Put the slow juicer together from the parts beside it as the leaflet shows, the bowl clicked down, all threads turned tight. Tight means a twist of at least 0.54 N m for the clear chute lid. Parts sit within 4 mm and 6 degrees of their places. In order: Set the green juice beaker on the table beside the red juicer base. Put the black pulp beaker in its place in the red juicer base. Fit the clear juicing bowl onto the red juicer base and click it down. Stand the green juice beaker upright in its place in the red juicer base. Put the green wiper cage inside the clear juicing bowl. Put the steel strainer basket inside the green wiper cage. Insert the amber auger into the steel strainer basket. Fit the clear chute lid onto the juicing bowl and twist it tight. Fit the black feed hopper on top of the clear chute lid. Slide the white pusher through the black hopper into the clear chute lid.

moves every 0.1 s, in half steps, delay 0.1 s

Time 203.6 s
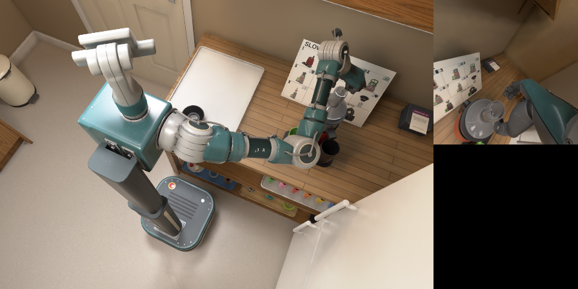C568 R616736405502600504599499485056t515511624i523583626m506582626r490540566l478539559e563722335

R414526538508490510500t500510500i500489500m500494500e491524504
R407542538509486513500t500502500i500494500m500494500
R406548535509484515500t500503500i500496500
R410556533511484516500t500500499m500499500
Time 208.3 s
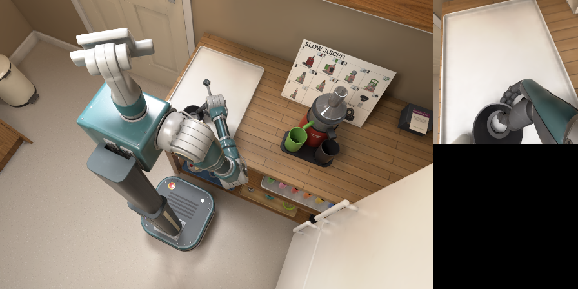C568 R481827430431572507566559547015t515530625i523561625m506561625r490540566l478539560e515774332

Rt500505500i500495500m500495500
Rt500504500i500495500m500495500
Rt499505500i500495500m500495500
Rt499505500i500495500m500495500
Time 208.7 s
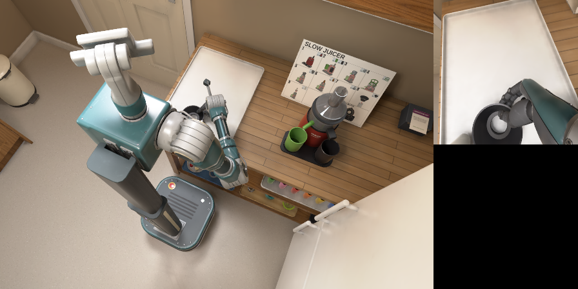C568 R481827430431572507566559547005t516535625i523555626m506555626r490540566l478539560e515774332

Rt500505500i500496500m500496500
Rt500503500i500498500m500499500
Rt502519493i498491496m499491495r500500498l501500498
Rt505535481i495483491m498483489r500500497
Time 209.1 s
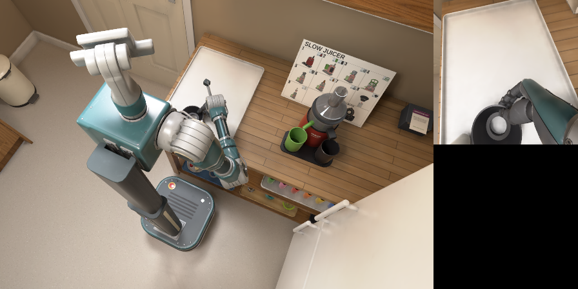C568 R481827430431572507566559547000t515538625i524552626m506553626r490540566l478539560e515774332

Rt508545470i494477487m498477484l501500497
Ri493479488r500500497
Ri491479488m497476484r500500497l500500497
Ri493477487r500500497
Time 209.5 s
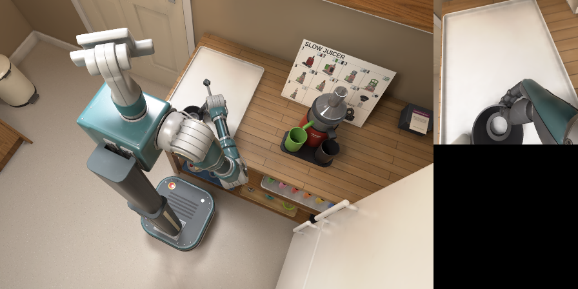C568 R481827430431572507566559547000t515542624i523551625m506552625r490540562l479539557e515774332

Rr500500497l500500498
R500494500r500500497l500501498
R513468499500502500500
R529440499500504500500r499501498l500501498e532486499
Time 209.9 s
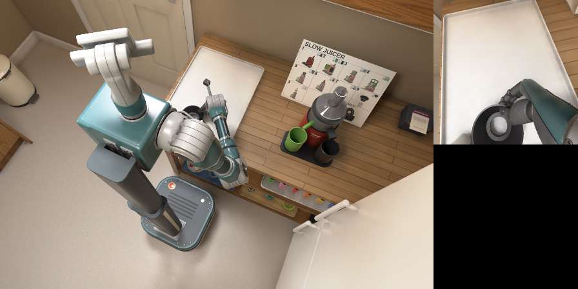C568 R482825430431572507566559547000t515542624i524551625m506552625r491540559l479540553e516773332

R553428498500508500500
R575432498500512500500
R588436496500514500500r500501499l500501499
R590436496500518500500
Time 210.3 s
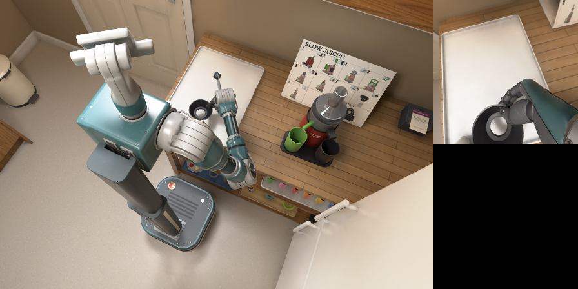C568 R495812430432572512569558543000t515542624i524551625m506552625r490541557l478541552e522770331

R591434494500520500500
R591434491500522500500r500501499
R591434491500522500500
R591436491498522499500
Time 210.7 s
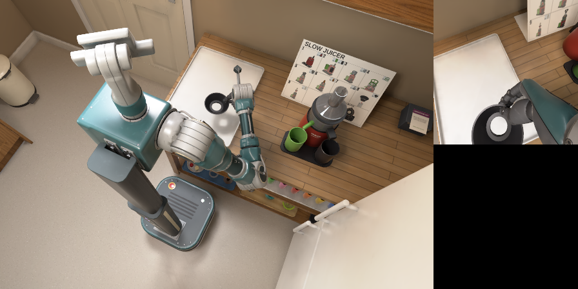C568 R514799429434572522575558532000t515542624i524551625m506552625r490542556l478542551e531765328

R590436489498522499500e541466491
R590436486500524500500
R591434484500524500500
R589434483500524500500
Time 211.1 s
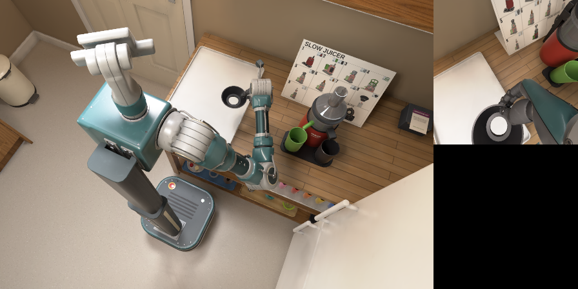C568 R534786427439572532579559519000t515542624i524551625m506552625r490542556l478542551e538759325

R589432483500522500500
R587434482500524500500
R588432480500524500500
R587434479500524500500
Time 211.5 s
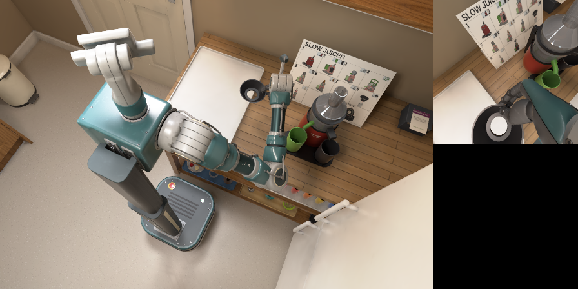C568 R555770423446572543581559504000t515542624i524551625m506552625r490542556l478542551e546751324

R585432478500524500500
R584432475498524499500
R585432474498524499500
R584432473500524500500
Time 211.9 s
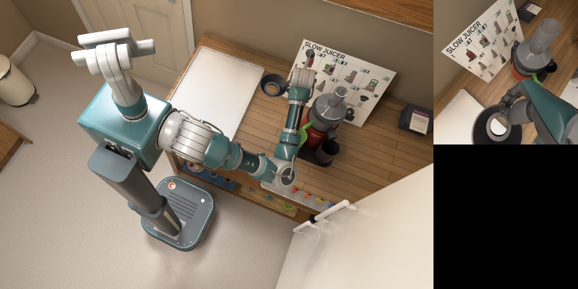C568 R574756419454572552580559489000t515542624i524551625m506552625r490542556l478542551e552743324

R582432472500524500500
R583432470501524498500
R584434468501524498500
R585436467500524500500
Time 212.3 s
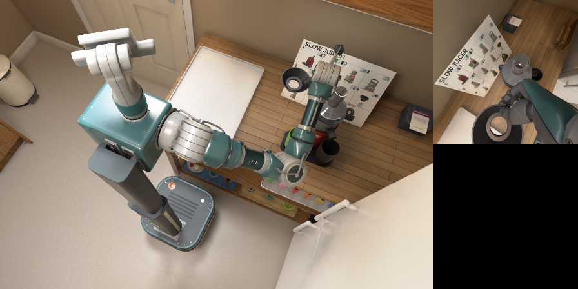C568 R593743413464572559577559476000t515542624i524551625m506552625r490542556l478542551e557735325

R585442464500526500500
R587450460500526500500
R589464457498524499500
R590476455499522497500
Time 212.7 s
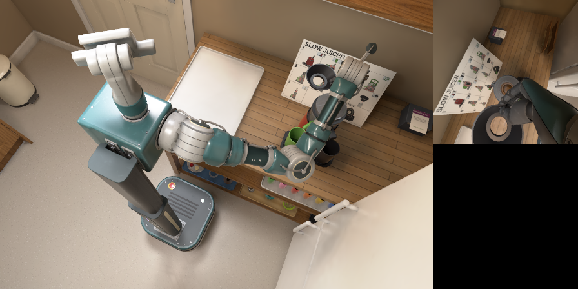C568 R610733406473572564572559464000t515542624i524551625m506552625r490542556l478542551e561729327

R581494459501520498500e511472498
R566508466500516500500e508478498
R540510478
R516504489499504497500
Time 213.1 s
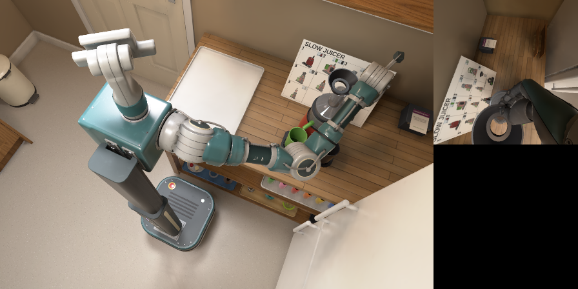C568 R627733398481572567567559455000t515542624i524551625m506552625r490542556l478542551e563723327

hold
hold
R496498500
hold
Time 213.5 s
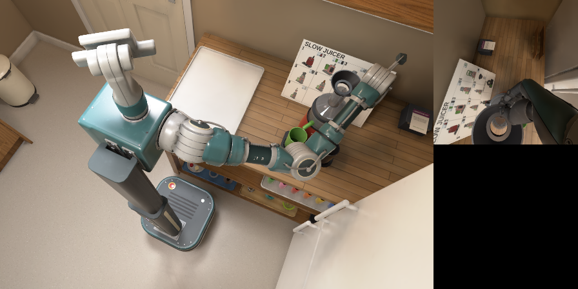C568 R628734398482572567567559455000t515542624i524551625m506552625r490542556l478542551e563722327

R497500501
R501504503494500498500
R502510504488500500500
R501514503491500499500
R497518501496500500500
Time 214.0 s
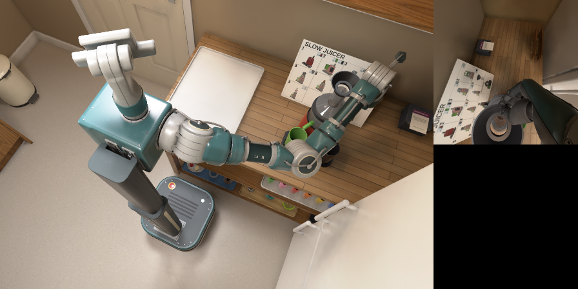C568 R629736399482576563567556452000t515542624i524551625m506552625r490542556l478542551e564722329

R498520496
R498518496
R497510498
hold
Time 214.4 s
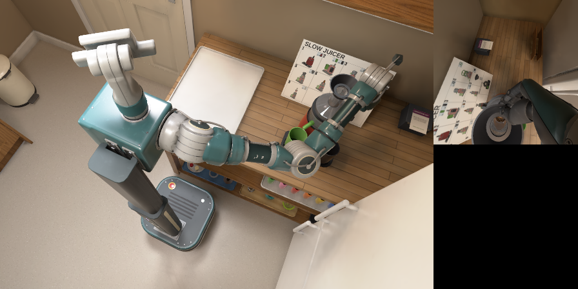C568 R629740398482576562567555451000t515542624i524551625m506552625r490542556l478542551e563723328

hold
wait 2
Rt504524489i496487494m498487492
Rt499500500i500499500m500499500
Rt500499500i500501500m499501500
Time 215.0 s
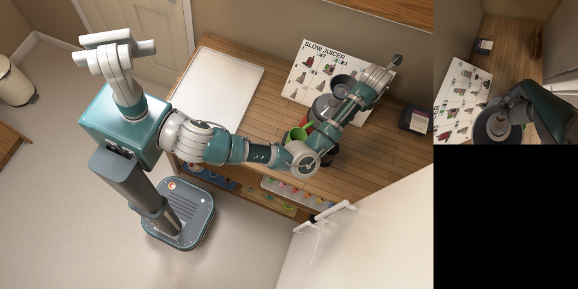C568 R629740398482576562567555451000t515541624i524551625m509552625r490542556l478542551e563723329

Rt499499499i500502500m498502500
Rt500500499i500502499m499502499
Rt500499500i500503500m499502500
Rt500493500i500508500m499508500r500500503l500499501
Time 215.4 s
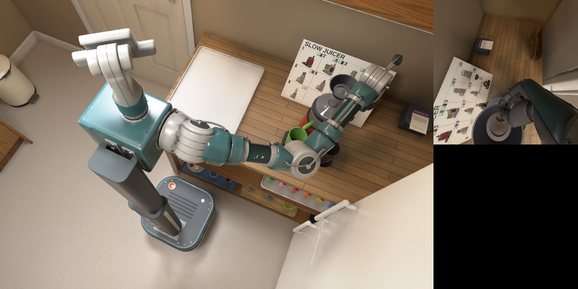C568 R629740398482576562567555451001t515538624i524554625m507555625r490542556l478542551e563723329

Rt500490500i500511500m500511500r500499504l501497503
Ri499509500r500497504l501498505
Rm500504500r500499505
Rr500500504l500500502
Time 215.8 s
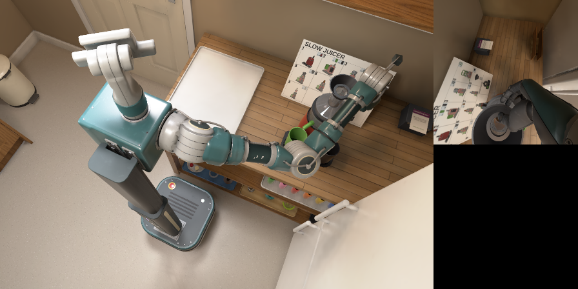C568 R629740398482576562567555451021t514529624i524565625m506565625r490540561l479539556e563723329

Rr500501503l500500502
Rr500500502
Rr500500502l500500502
hold
Rl500500502
hold
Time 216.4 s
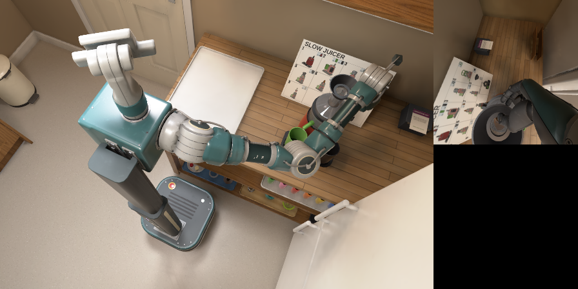C568 R629740398482576562567555451022t515528624i523565625m506565625r490541566l478539559e563723329

R498488489
R502468471
R503448462
R500440467
R481444485498494499500t500493500i500507500m500507500
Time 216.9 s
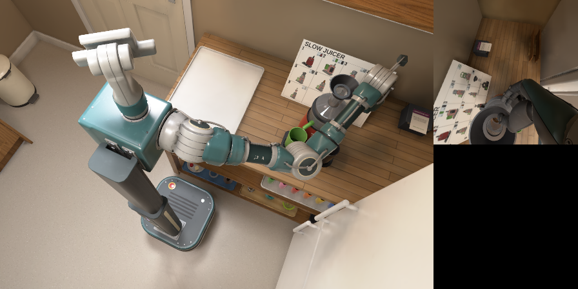C568 R630734394483576562567555451022t515528624i523565625m506565625r490541566l478539560e564721326

R455456507497486498500t500488500i500512500m500512500
R430468524498480496500e501492484
R413482532496476495500e501482465
R405492534494470494500e500480462
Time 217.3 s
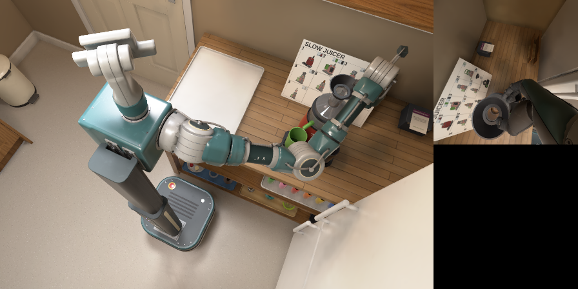C568 R620725395478578559573553457044t514517624i523576625m506577625r490541566l478539560e564717322

R405498534494464494500e500482469
R408502534496462495500e501484477
R409510532496460495500
R409518532495460492500
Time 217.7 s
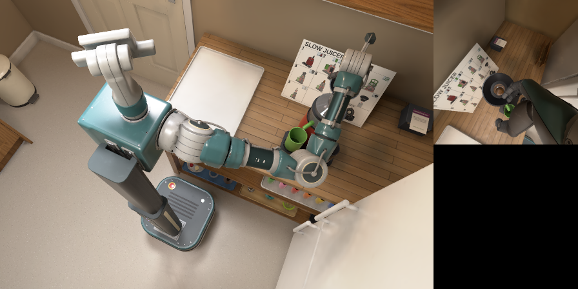C568 R601725402469581549584548474046t514516624i523577625m506577625r490541566l478539560e565714317

R409528532496460491500
R408536529498462492500
R409540527497462493500
R407540526498462492500
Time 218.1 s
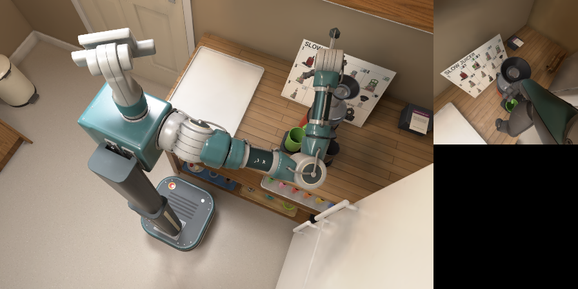C568 R585730407463584539591542495046t514516624i523577625m506577625r490541566l478539560e564716317

R407542526498460492500
R407542524498460492500
R407542524501462491500
R405542523501462491500
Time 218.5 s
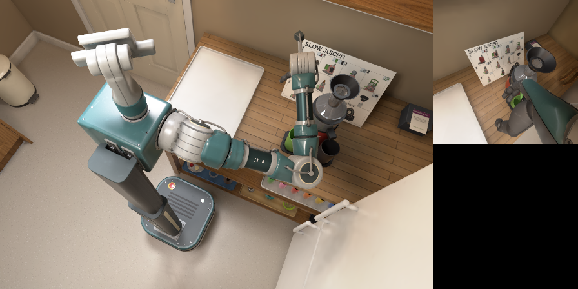C568 R564740413459588524590536523046t514516624i523577625m506577625r490541566l478539560e562722319

R403542521501462491500
R403540521501462491500
R404542520503462492500
R403542519505462492500
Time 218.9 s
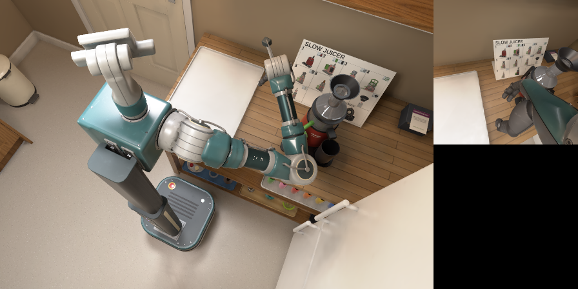C568 R544750417460591514583530547046t514516624i523577625m506577625r490541566l478539560e560730323

R402542516505462492500
R402542516504462490500
R402542516503462492500
R400542515504462493500
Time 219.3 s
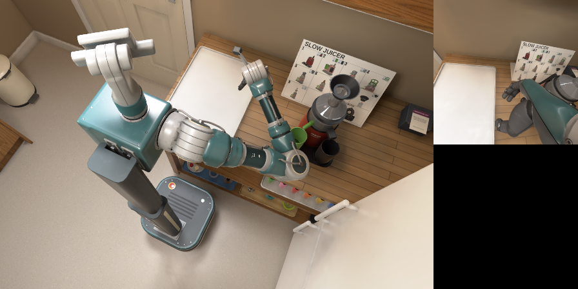C568 R525759421463593506569523569046t514516624i523577625m506577625r490541566l478539560e556738330

R400542512507460493500e469546526
R401542510507460493500
R399542509508462495500
R399542509508462495500
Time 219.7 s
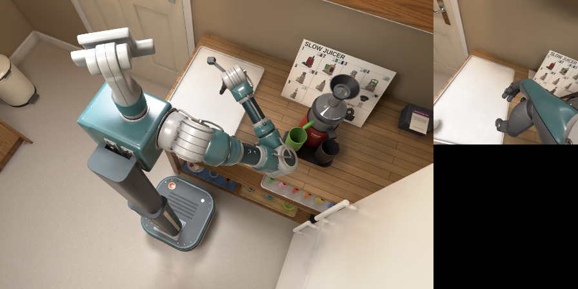C568 R507767423467594500550517585046t514516624i523577625m506577625r490541566l478539560e551745335

R398544508509462494500
R399544507509462494500
R399542507509462496500
R399542507509462496500
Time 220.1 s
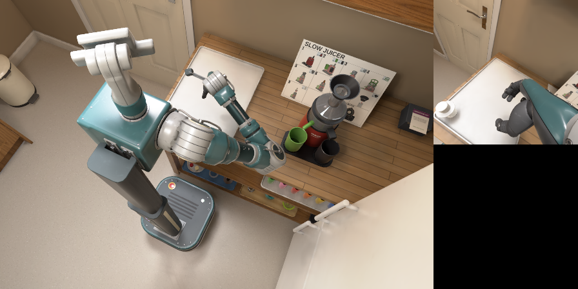C568 R487776425472596497526511596046t515516624i523577625m506577625r490541566l478539560e544753341

R398542504509464496500
R395542502508466498500e460528529
R395544502507470500500e457526530
R395544502507472500500
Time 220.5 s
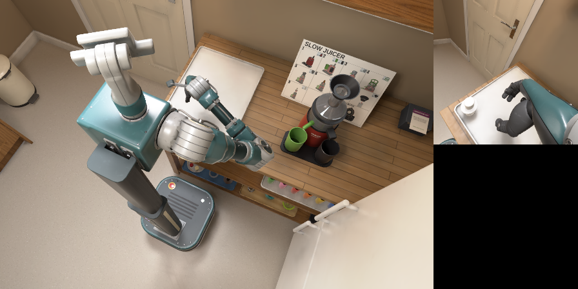C568 R463786426475597496497504600046t515516624i523577625m506577625r490541566l478539560e533761349

R398542499506476499500
R418532498506482499500
R453518499
R484506499502496501500
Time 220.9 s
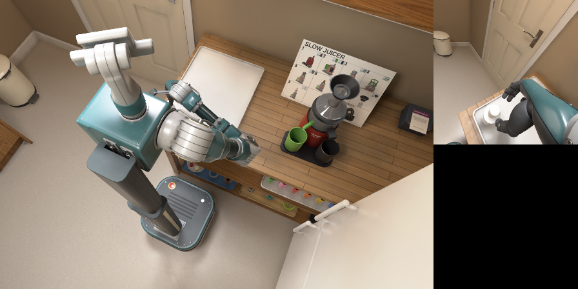C568 R445794427477597496482500598046t515516624i523577625m506577625r490541566l478539560e524766353

hold
R500500500500500500500
hold
hold
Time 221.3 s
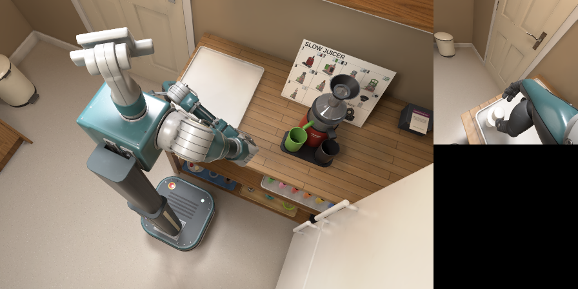C568 R445794427476597496481500598046t515516624i523577625m506577625r490541566l478539560e524766353

R497528498
R499554494
R499562494
R499548497
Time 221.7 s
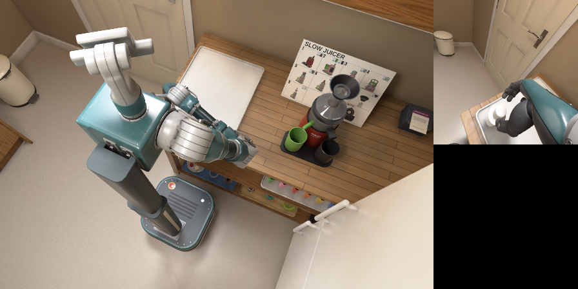C568 R445801426476597495481500598046t515516624i523577625m506577625r490541566l478539560e523767350

R498528499
hold
hold
hold
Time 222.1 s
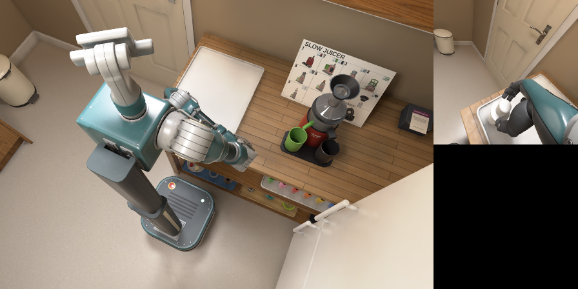C568 R445806426476597496481500598046t515516624i523577625m506577625r490541566l478539560e523768349

R497500498t500505500i500496500m500495500
hold
Ri500496500m500495500
Rt500503500i500496500m500495500
Rt500503500i500496500m500495500
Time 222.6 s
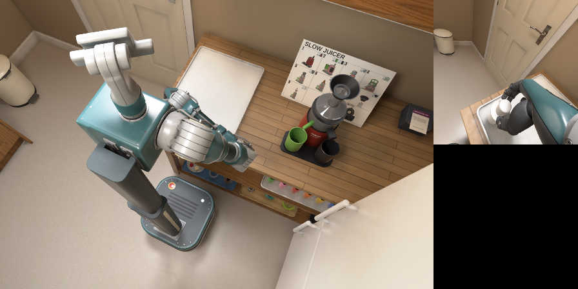C568 R445806426476597496481500598037t515521624i523573625m506572625r490541566l478539560e522768348

Ri500496500m500495500
Rt500503500i500496500m500495500
Rt500503500i500496500m500495500
Rt500499500i500496500m500500499
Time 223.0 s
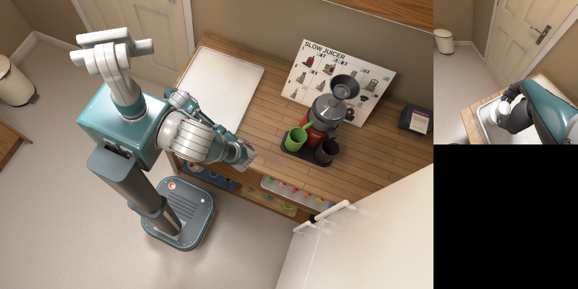C568 R445806426476597496481500598029t515523624i523567625m506566626r490541566l478539560e522768349

Ri500496500m500501499
Ri500496500
Rt500501500i500501500
Rt501507499i500499499m500498499l501500499
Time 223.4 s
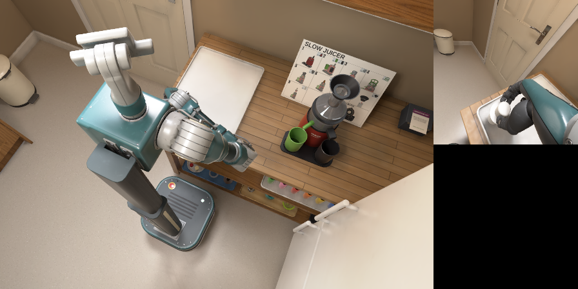C568 R445806426476597496481500598029t515521624i524564625m506567625r490541566l478539560e522768349

Rt501509499i500497499m500497499r500500497l501500497
hold
Rt501507499i499495499m500496499r500500497l501500497
Rt501509498i499494498m500495499r500500497l501500497
